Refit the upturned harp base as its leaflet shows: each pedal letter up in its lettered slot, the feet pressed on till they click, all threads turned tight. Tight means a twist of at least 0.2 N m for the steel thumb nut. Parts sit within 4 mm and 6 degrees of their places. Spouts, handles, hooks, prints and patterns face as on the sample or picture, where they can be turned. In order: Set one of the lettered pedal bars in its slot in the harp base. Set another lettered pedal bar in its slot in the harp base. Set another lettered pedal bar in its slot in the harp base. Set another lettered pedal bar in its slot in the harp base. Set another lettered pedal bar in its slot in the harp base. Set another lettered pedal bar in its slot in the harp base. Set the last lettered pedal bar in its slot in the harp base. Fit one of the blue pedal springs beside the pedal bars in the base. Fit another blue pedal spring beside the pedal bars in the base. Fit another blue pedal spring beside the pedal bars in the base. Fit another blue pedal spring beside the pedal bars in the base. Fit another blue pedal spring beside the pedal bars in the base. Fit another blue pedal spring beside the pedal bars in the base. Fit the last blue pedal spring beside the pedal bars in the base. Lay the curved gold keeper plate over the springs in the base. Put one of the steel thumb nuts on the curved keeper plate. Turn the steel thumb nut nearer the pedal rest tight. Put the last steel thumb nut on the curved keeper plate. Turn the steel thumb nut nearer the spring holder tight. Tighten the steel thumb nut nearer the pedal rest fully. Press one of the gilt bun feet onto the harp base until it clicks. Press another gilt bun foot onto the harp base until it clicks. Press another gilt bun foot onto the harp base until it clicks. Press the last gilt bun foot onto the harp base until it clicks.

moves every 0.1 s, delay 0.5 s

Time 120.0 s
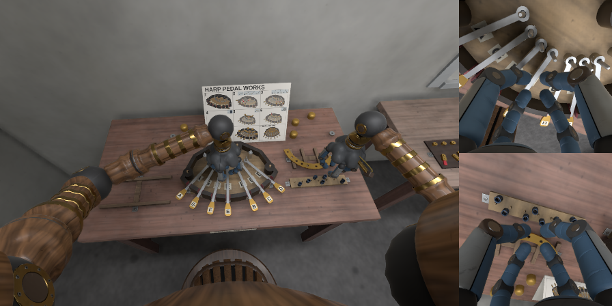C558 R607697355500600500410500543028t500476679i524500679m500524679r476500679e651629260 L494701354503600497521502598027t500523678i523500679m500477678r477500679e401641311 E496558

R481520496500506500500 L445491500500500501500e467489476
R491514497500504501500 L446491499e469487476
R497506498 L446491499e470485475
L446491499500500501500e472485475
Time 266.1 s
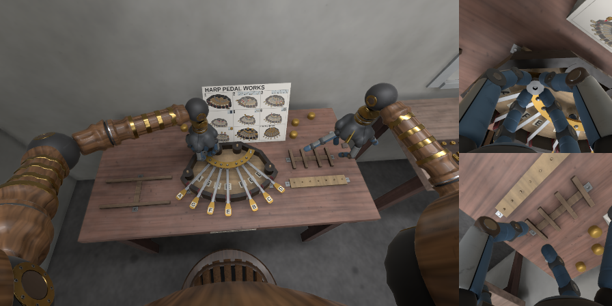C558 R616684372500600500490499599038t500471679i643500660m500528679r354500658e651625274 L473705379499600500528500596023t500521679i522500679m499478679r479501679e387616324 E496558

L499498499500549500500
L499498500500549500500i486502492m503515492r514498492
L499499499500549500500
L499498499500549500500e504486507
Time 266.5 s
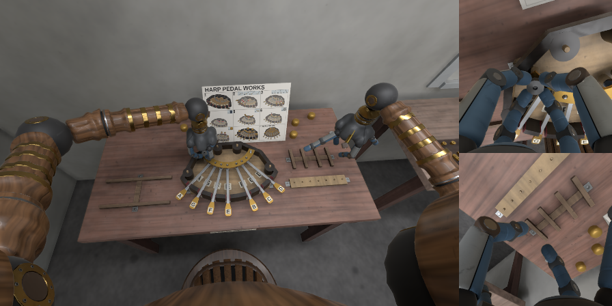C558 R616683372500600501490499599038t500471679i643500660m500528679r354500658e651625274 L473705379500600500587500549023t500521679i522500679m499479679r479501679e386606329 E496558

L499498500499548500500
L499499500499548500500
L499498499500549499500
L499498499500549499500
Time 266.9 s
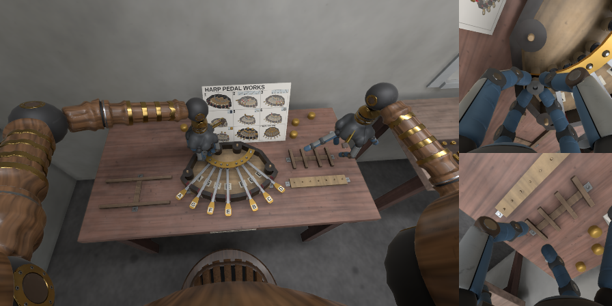C558 R616683372500600500490499599038t500471679i643500660m500528679r354500658e651625273 L473705379499600500597501477023t500521679i522500679m499478679r479501679e387598333 E496558

L500498499500549500500e506490506
L500498499500549500500
L500498499500549500500
L500498499500549500500
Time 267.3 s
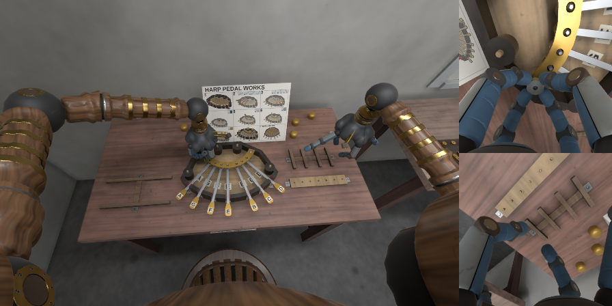C558 R616683372500600500490500599038t500471679i643500660m500528679r354500658e651625273 L473705379499600500556500417023t500521679i522500679m500479679r479501679e388591336 E496558

L499498499500547500500
L499498499500539500500i487503494m504515492r514495493
L499498499500529500500
L499498499500517500500i487506494m507515492r514493493
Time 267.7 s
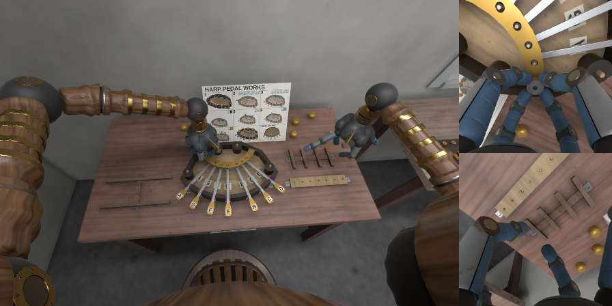C558 R616683372500600500490500599038t500471679i643500660m500528679r354500658e651625273 L473705379500600500485500401023t500521679i522500679m500479679r479501679e390585338 E496558

hold
hold
Lt500493497i489503495m503511495r510496495
Lt500497499i496501499m501504499r503499499
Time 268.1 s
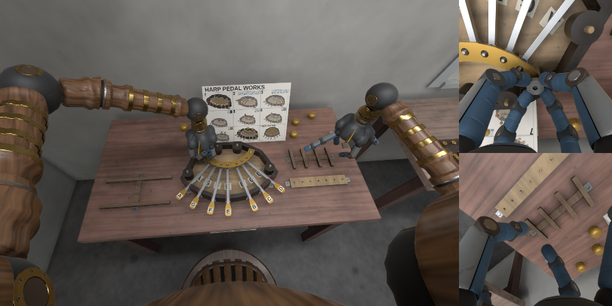C558 R616683372500600500490500599038t500471679i643500660m500528679r354500658e651625273 L473705379500600500426500432022t500521679i521497678m497479679r479503678e392580340 E496558

Lt500501500i500499500m499500500r499501500
Li501500500m500499500r499501500
Lt500502499i502500499m500498499r498500499
Lt500502499i502500499m501498499r498500499
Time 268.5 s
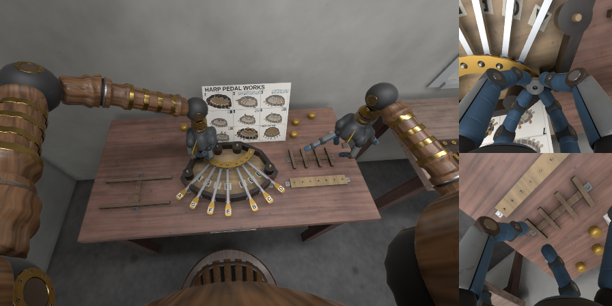C558 R616683372500600500490500599038t500471679i643500660m500528679r354500658e651625273 L473705379500600500417500444022t500521679i522500679m500479679r480501678e393579341 E496558

Lt500504499i504500499m501496499r496500499
Lt500503500i503500500m500497500r497500500
Li502501500
Lm500499500r499499500
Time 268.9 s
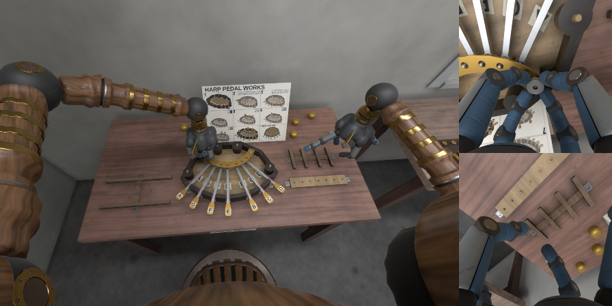C558 R616683372500600501490499599038t500471679i643500660m500528679r354500658e651625273 L473705379500600500417500444026t500523679i524499680m499477680r478501679e393579341 E496558

hold
Lr499499500
hold
hold
hold
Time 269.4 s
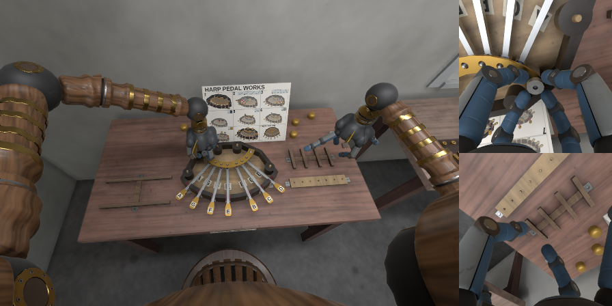C558 R616683372500600500490499599038t500471679i643500660m500528679r354500658e651625273 L473705379500600500417500444033t500527679i527500679m499474679r474501678e393579341 E496558

hold
hold
L499500499
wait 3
L500499498500496500500e500505499
L499499498500491500500e501508499
L499500499500486500500
L499500500501481500500
L499499499501478500500
L499499498500476500500
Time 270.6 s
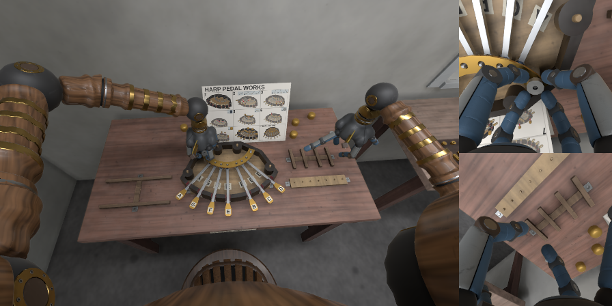C558 R616683372500600500490499599038t500471679i643500660m500528679r354500658e651625273 L473705379500600500418500443034t500527679i527500679m500473679r473500678e393579341 E496558

L499500498500475500500
L499500499500475499500
L499499499500475499500
L499499499500476500500
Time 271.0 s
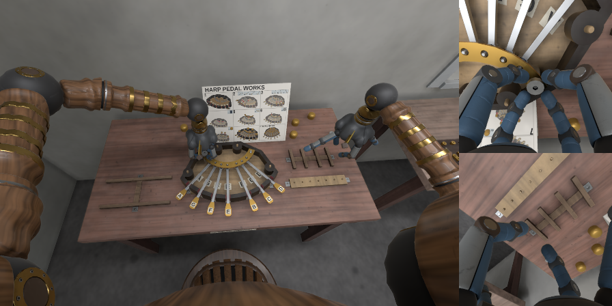C558 R616683372500600500490500599038t500471679i643500660m500528679r354500658e651625273 L473705379499600500434500425034t500527679i527500679m500473679r473500678e392582340 E496558

L500499499500476500500
L499500499501476500500e499511497
L499500499501477500500
L499499499500480500500
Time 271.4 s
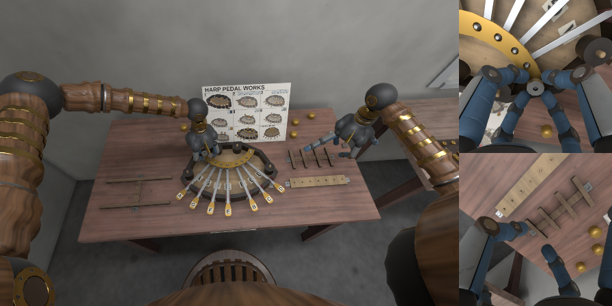C558 R616683372500600500490500599038t500471679i643500660m500528679r354500658e651625273 L473705379500600500466500406034t500527679i527500679m500473679r473500678e391584339 E496558

L499499499500484500500
L499500498500489500500
L499500498500494500500
Lt500498500i498500500m500502500r502500500
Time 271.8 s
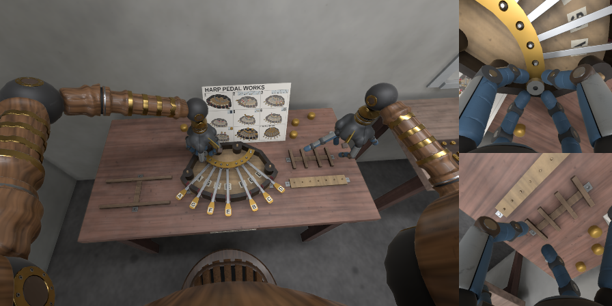C558 R616683372500600500490500599038t500471679i643500660m500528679r354500658e651625273 L473706379500600500503500400034t500527679i527500679m500473679r473500678e390587338 E496558

Lt500496500i496500500m500504500r504500500
Lt500496500i496500500
Lt500496500i495500500m500505500r504500500
Lt500496500i495500500m500505500r504500500
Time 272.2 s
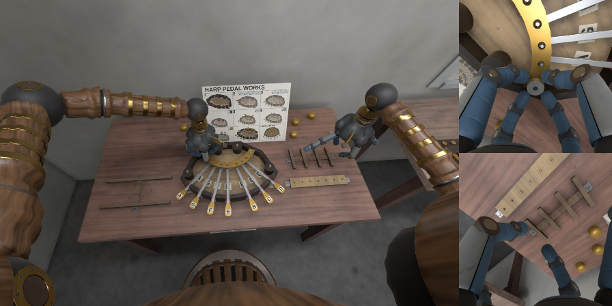C558 R616683372500600500490499599038t500471679i643500660m500528679r354500658e651625273 L473705379500600500524500403034t500527679i527500679m500473679r473500678e389589337 E496558

Lt500498500i495500500m500502500r504500500
Li498500499m501502499r501500500
Lt500493496i490500494m501511494r509500495
Lt500487492i481500488m501520488r518500489
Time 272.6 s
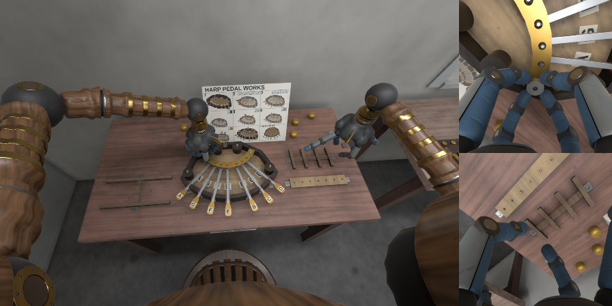C558 R616683372500600500490499599038t500471679i643500660m500528679r354500658e651625273 L473706379500600500525500403027t500523679i524500679m500477679r477500678e389589337 E496558

Lt500483490i475500485m500525485r524500486
L499499499500501500500r522500487
L499498499500505500500
L499498499500509500500i477501486r522499487
L499498499501511500500m501524486
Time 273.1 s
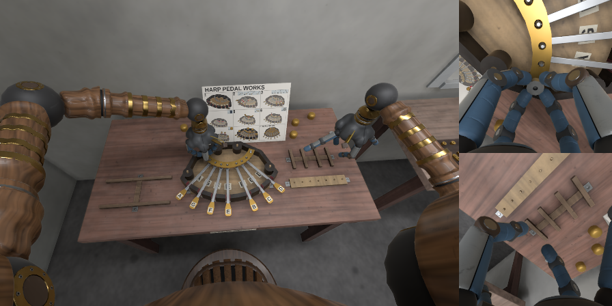C558 R616683372500600500490499599038t500471679i643500660m500528679r354500658e651625273 L473705379500600500525500403024t500521679i522500679m500478679r479500679e389589337 E496558

L499498499501511500500
L499498499500511500500
L499498499500511500500
L499498499500511500500
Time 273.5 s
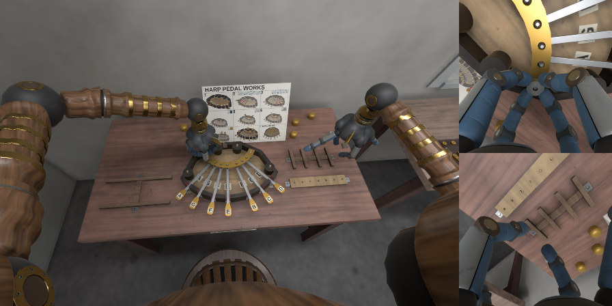C558 R616683372500600500490500599038t500471679i643500660m500528679r354500658e651625273 L473706379500600500522500402021t500520678i520499678m499479678r480501678e389589337 E496558

L499498499500511499500
L499498499500511499500
L499498499500511500500
L499498499500511500500
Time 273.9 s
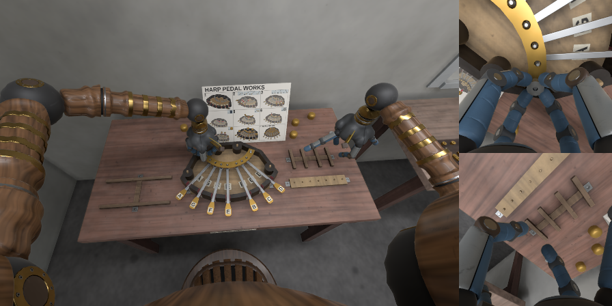C558 R616683372500600500490500599038t500471679i643500660m500528679r354500658e651625273 L473706379499600500506500400021t500520678i520499678m499479678r480501678e390587338 E496558

L499498499500511500500i477503486m503523486r522497486
L499498499500512500500
L499498499500512500500
L499498499500511500500
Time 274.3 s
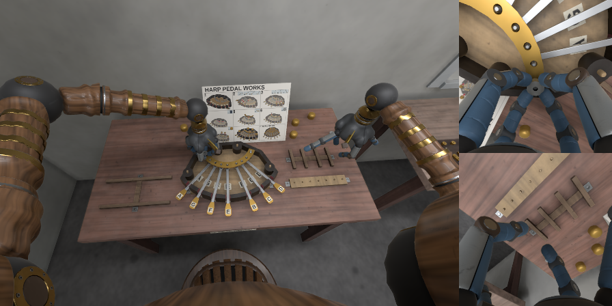C558 R616683372500600500490500599038t500471679i643500660m500528679r354500658e651625273 L473706379500600500490500401021t500520678i520499678m498479678r480501678e390586338 E496558

L499498499501510500500
L499498499501507500500i478504487m505524486r523496487
hold
hold
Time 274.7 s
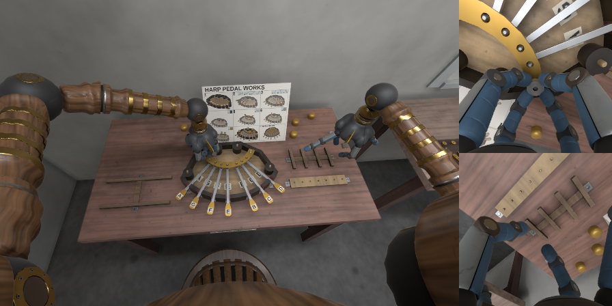C558 R616683372500600500490500599038t500471679i643500660m500528679r354500658e651625273 L473706379500600500473500404021t500520678i520499678m498479678r480501678e391584339 E496558

Li478505487m506523486r523495486
hold
L499498499500504500500
L499498499500510500500e501502500
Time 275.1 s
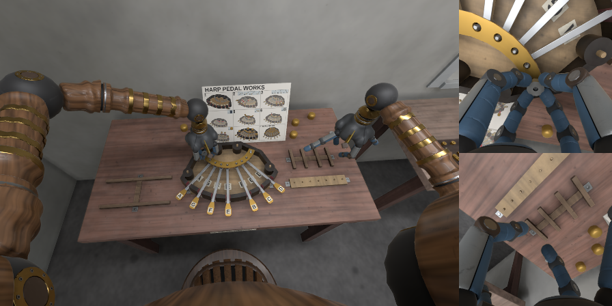C558 R616683372500600500490500599038t500471679i643500660m500528679r354500658e651625273 L473706379500600500461500408021t500520678i520498678m497479678r479502678e391583339 E496558

L499498499500514500500i478506487m507524486r523494486
L499498499500515500500
L499498499500515500500
L499498499500515500500
L499498499500512500500i478507487r523492486
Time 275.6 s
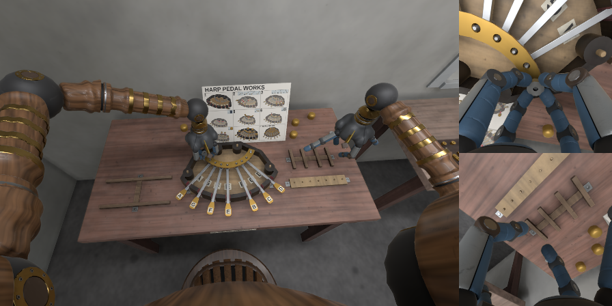C558 R616683372500600500490500599038t500471679i643500660m500528679r354500658e651625273 L473706379500600500459500409021t500520678i520498678m498479678r479502678e391583339 E496558

hold
Lt499484491i478510487m509524486r523491486
hold
hold
